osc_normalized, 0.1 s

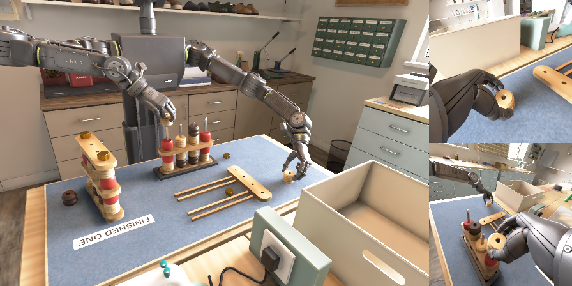R 431 -74 232, -23 39 -89, 86 50 0, 31, tips 13 16 104, 20 59 105, 6 60 105, -9 36 47, -18 35 43. L 672 291 44, -5 -50 -87, -100 10 0, 41, tips 13 -12 105, 20 -68 106, 5 -63 106, -8 -34 55, -17 -33 50. Base. Camera 1161 -347 526, -75 48 -45, 51 86 5

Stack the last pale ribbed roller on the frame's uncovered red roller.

[0.000, 0.000, 0.000, 0.000, 0.000, 0.000, 0.61, 0.000, 0.000, 0.000, 0.000, 0.000, 0.000, 0.000, 0.000, 0.000, 0.000, 0.000, 0.000, 0.000, 0.000, 0.000, 0.000, -0.001, -0.002, 0.000, 0.000, 0.000, 0.19, 0.000, -0.007, 0.000, 0.000, 0.009, 0.000, 0.000, 0.011, 0.000, 0.000, 0.000, 0.000, 0.000, 0.000, 0.000, 0.000, 0.000, 0.000]
